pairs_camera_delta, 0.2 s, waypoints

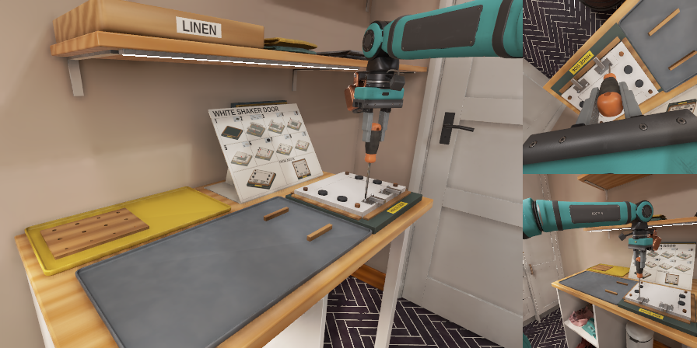R 285 -95 763, -1 95 30, -96 8 -28, 31. Base. Camera 352, 1 -95 -30

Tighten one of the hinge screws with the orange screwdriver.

position x=+0 y=+0 z=+1 rotation rx=+0.4 ry=-36.3 rz=-11.3 grip=-6 | base forward=+0 left=+0 turn_left=+0.0
